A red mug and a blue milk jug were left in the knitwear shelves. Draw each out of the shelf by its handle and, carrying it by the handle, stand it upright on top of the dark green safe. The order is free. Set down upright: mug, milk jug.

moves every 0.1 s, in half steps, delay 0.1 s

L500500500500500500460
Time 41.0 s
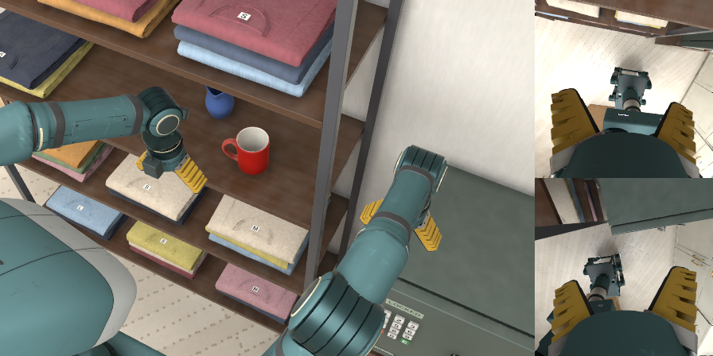C554 R562742395500600500590500456087e523673323 L453743427500600500590500455087e389667378

R498500494 L502504506502502499460
R494498485 L505508514502506496460
R488494467 L511516529505512494460
R481492450 L520524545509516489468
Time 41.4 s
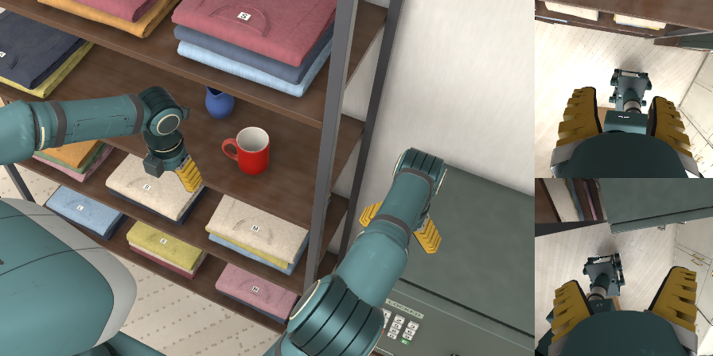C554 R561741392500600500590500456087e522672320 L454745430503600502588499452049e390667379

R474490430 L525532559511522485500
R470488420 L527536569514526482500
R469486412 L527540572518530480500
R468488410 L523540567518530480500
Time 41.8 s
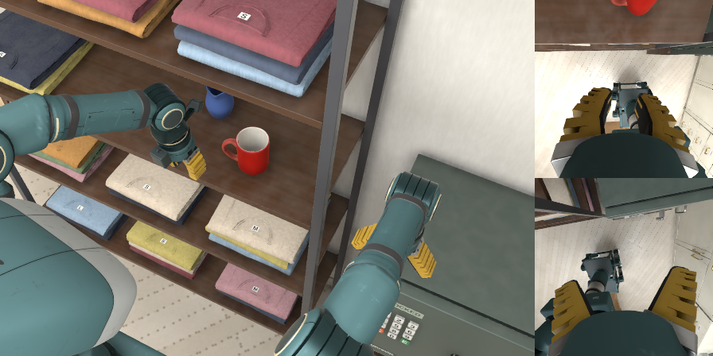C554 R556739376500600500590500456087e515668305 L459752443515598510577494436034e394670387

R468488410 L518536556518530480500
R467486413 L513534545518530480500
R470488416 L509532540519530479500
R474490425 L507532537519530479500
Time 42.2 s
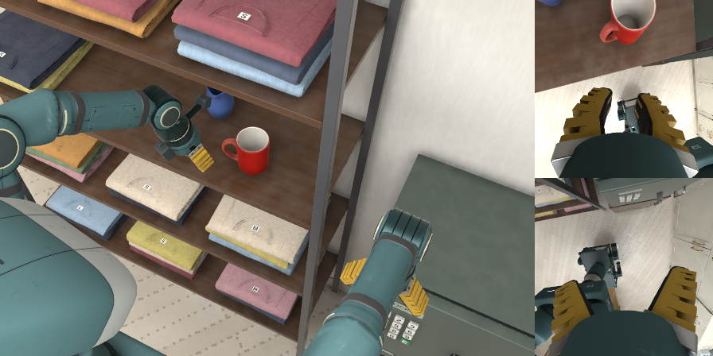C554 R550737359500600500590500456087e509667291 L462759453529594516563494422034e394673392

R481492445 L506528535518530480500
R486494463 L504526537518530480500
R492496479 L501522539517530478500
L498518538517528478500
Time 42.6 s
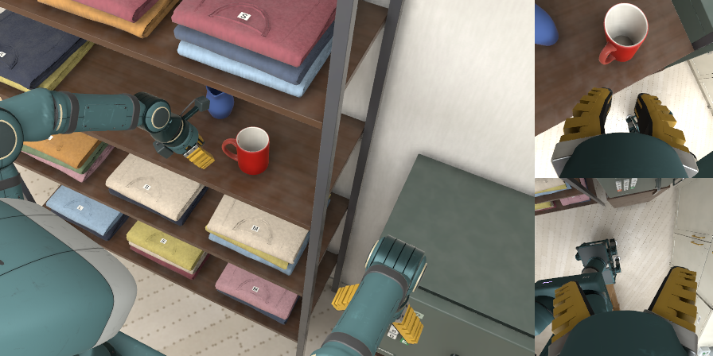C554 R546735349500600500590500456087e502667280 L463765460546587519544497410034e390678399

L496514542515528480500
L494510543516530481500
L491508543516528481500
L492506537514524482500
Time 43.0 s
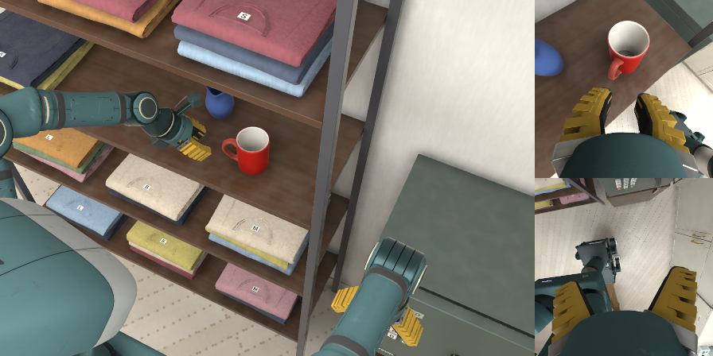C554 R546735348500600500590500456087e502667279 L462767469561577517524503403034e381687408

L495504528510520486500
L497504520507514490500
L498502511
L500500503500502497500
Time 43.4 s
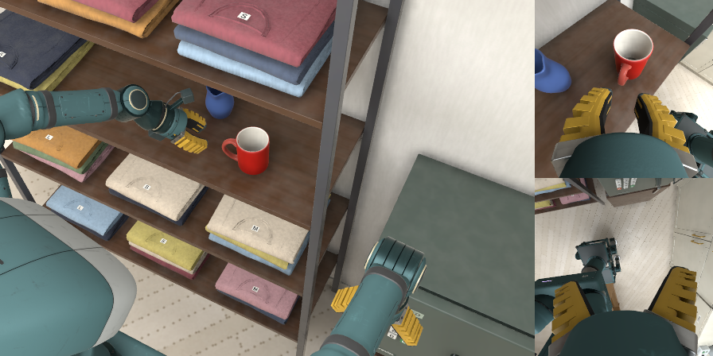C554 R546735348500600500590500456087e502667279 L461768475570570514512508401034e373697414

hold
hold
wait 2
L508508501
L518516504501502502500
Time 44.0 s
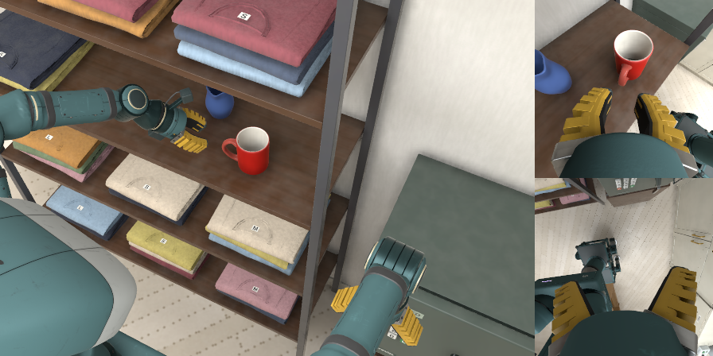C554 R546735348500600500590500456087e502667279 L461768475570570514512508401034e372698415

L530528508
L538536512500502500500
L540538511
L537536510500502500500
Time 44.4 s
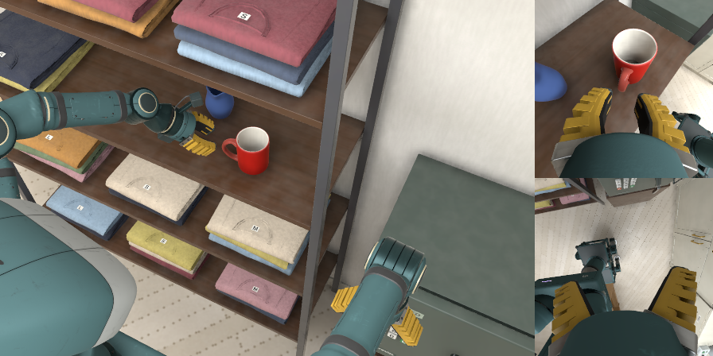C554 R546735348500600500590500456087e502667279 L466773476570570513510508401034e376702419

L529530506
L522522504
L514514502
L508510501
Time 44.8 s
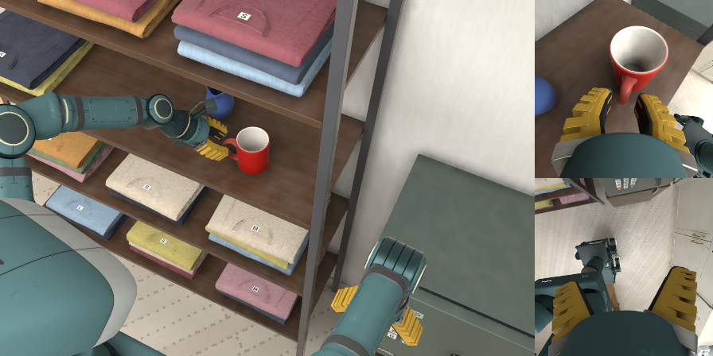C554 R546735348500600500590500456087e502667279 L473780478570570512509508401034e381707423

L506504501
hold
L500500500
hold
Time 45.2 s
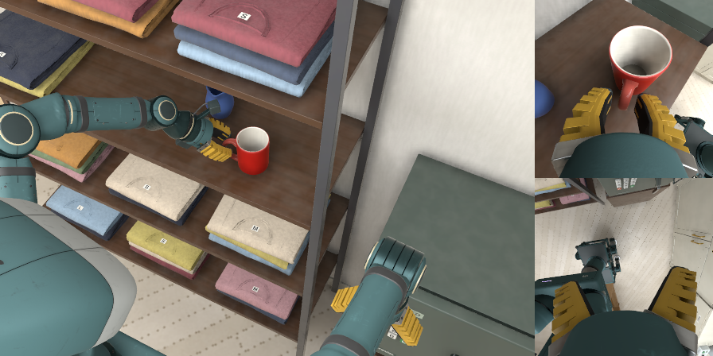C554 R546735348500600500590500456087e502667279 L474781478570570512510508401034e382708424

L500500500502500499466
hold
L500500500500500500500
hold
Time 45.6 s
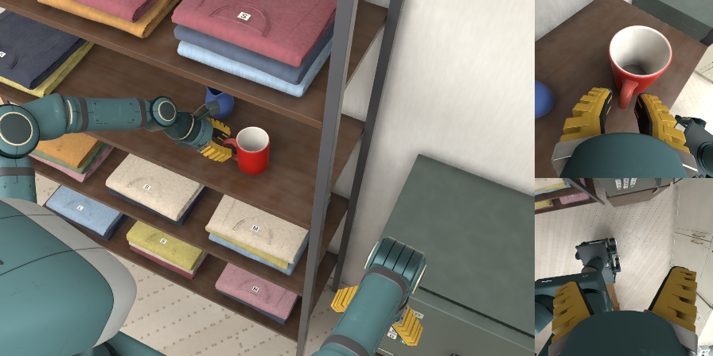C554 R546735348500600500590500456087e502667279 L474781478571570513510509401034e382708424

hold
hold
hold
hold
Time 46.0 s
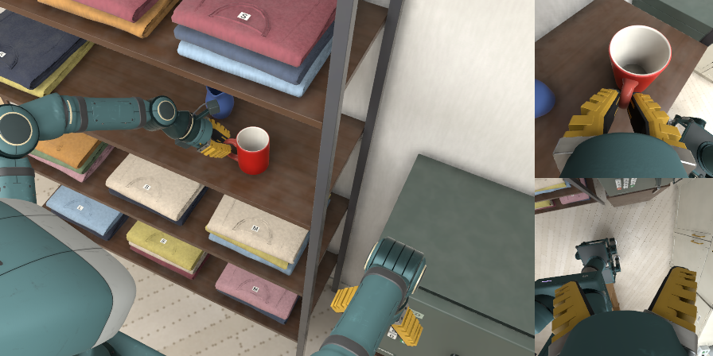C554 R546735348500600500590500456087e502667279 L474781478570570513510509401011e382708424

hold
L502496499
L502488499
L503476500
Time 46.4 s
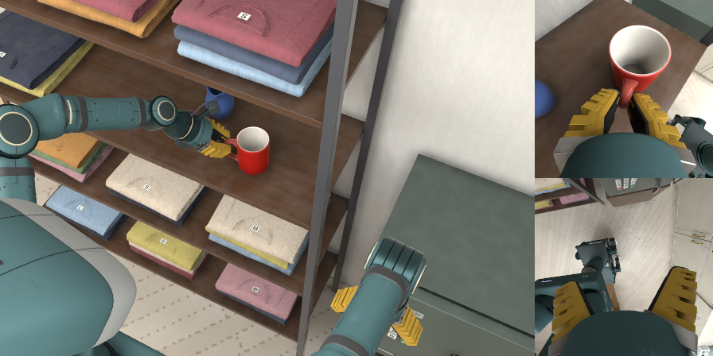C554 R546735348500600500590500456087e502667279 L474781478570570513510508401011e382708424

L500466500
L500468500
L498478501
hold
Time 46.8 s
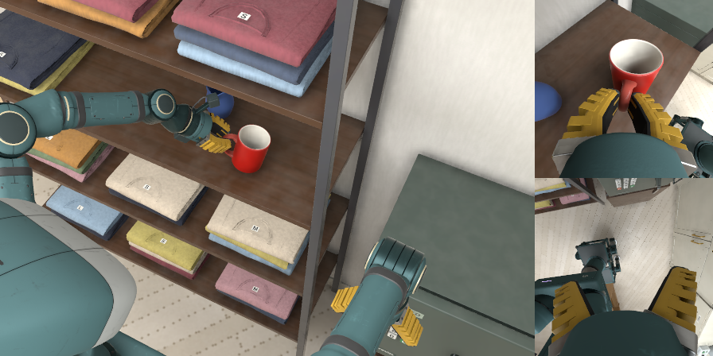C554 R546735348500600500590500456087e502667279 L474775478570570513510509401014e382704422

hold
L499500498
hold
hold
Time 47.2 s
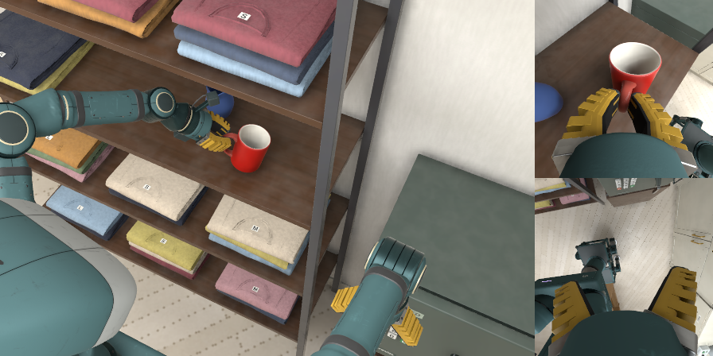C554 R546735348500600500590500456087e502667279 L474774478570570513510508401014e382704422

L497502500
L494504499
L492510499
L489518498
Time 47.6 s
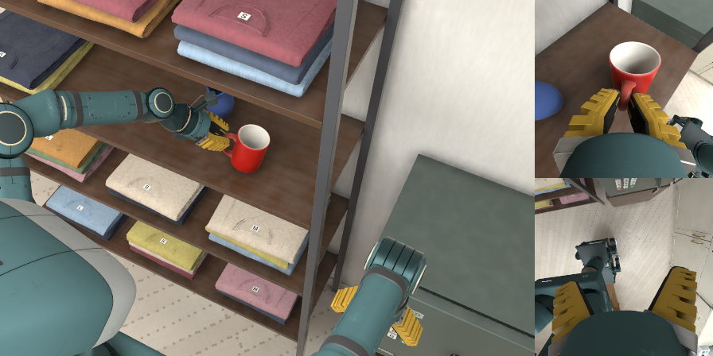C554 R546735348500600500590500456087e502667279 L473774478571570513510509401011e381704421

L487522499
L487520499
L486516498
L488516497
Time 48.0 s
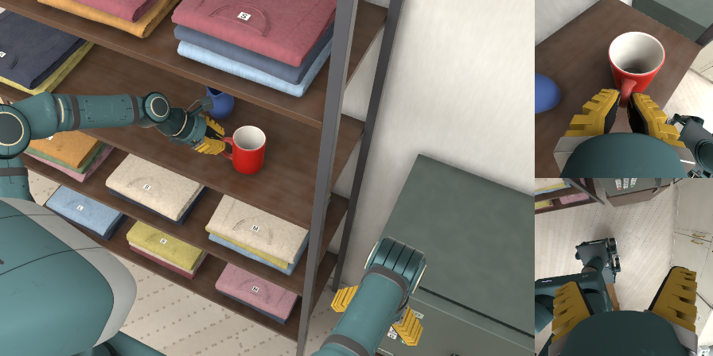C554 R546735348500600500590500456087e502667279 L470778478571570513510508401009e379706422

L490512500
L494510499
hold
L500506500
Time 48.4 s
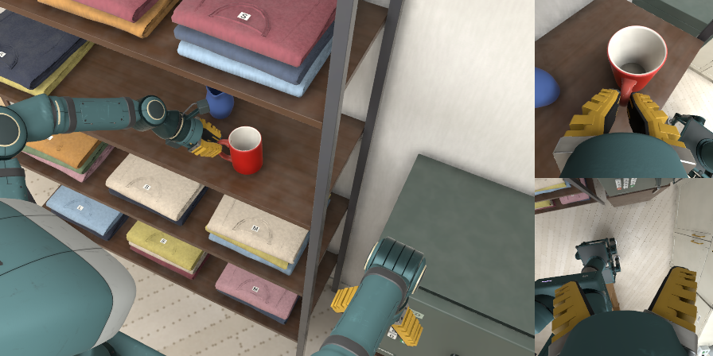C554 R546735348500600500590500456087e502667279 L468780477571569513510509401009e378707422

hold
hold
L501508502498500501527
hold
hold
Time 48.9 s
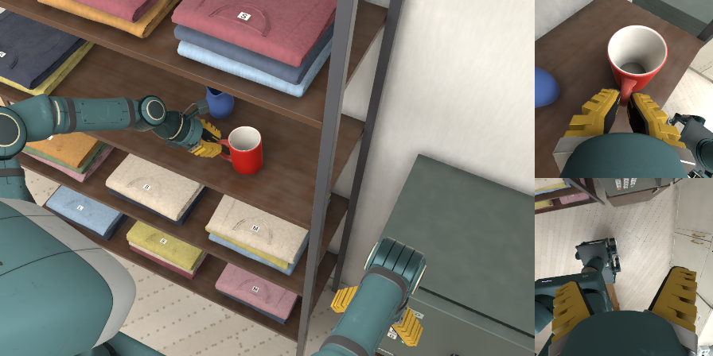C554 R546735348500600500590500456087e502667279 L468780477571569513510509401009e377707422

hold
hold
L499498498
L500498500500502500500
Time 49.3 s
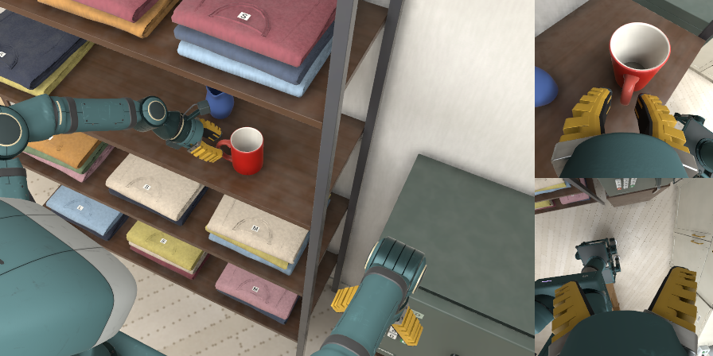C554 R546735348500600500590500456087e502667279 L469781478570570513510508401035e378707422

L503502500496506501500
L506504501493512500500
L509506499491516501500
L507508500490516503500
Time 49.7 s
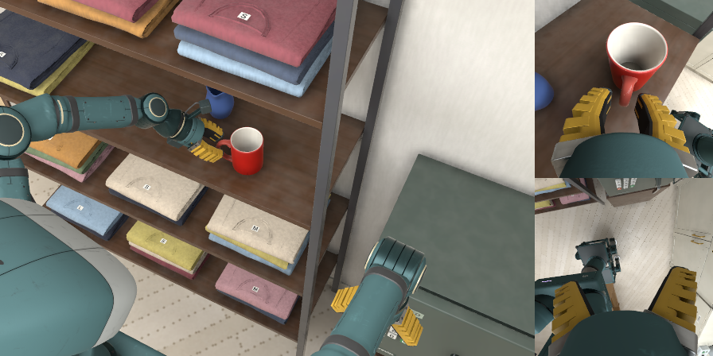C554 R546735348500600500590500456087e502667279 L469781478571570506504505400035e378709423

L507506500491514501500
L504504499494510502500
hold
L500500500
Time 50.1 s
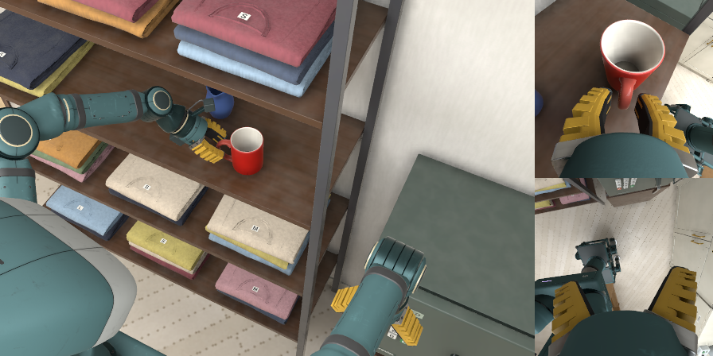C554 R546735348500600500590500456087e502667279 L471782477570571496495499400035e381713426

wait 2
L503496500
L504492502
L504492502
hold
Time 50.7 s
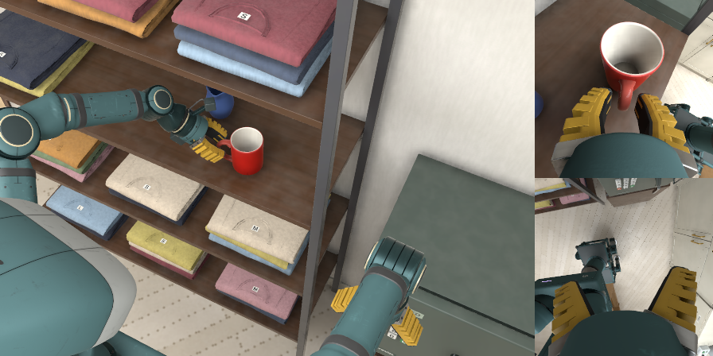C554 R546735348500600500590500456087e502667279 L471781478570571496495499400035e381712426

hold
hold
L500500500500500500465
hold
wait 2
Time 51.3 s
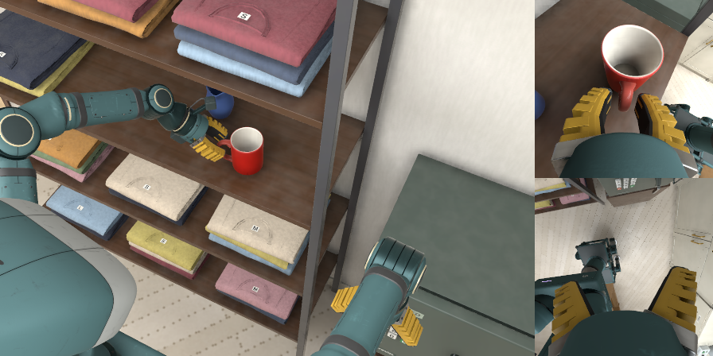C554 R546735348500600500590500456087e502667279 L471781478570571496495499400031e381712426

hold
hold
hold
hold
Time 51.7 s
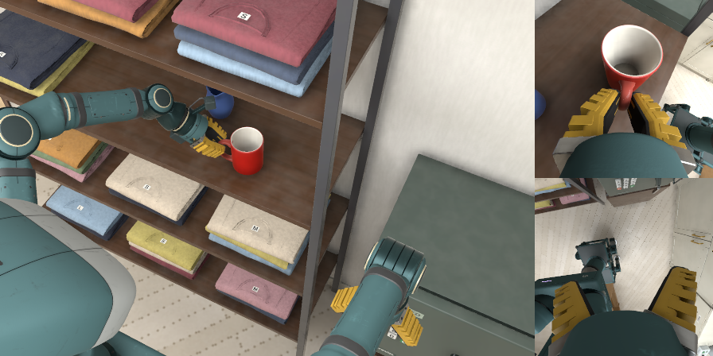C554 R546735348500600500590500456087e502667279 L471781478570571496495500400011e381712426

hold
hold
L502500499
L502494499
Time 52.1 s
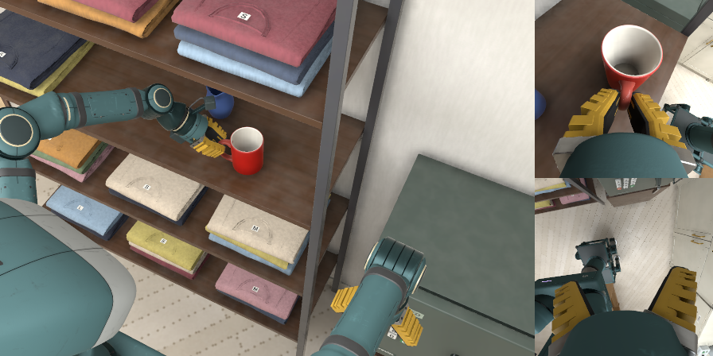C554 R546735348500600500590500456087e502667279 L471781478570571496495500400011e381712426

L502484499
L503470500
L500466500500500497500
L500472500
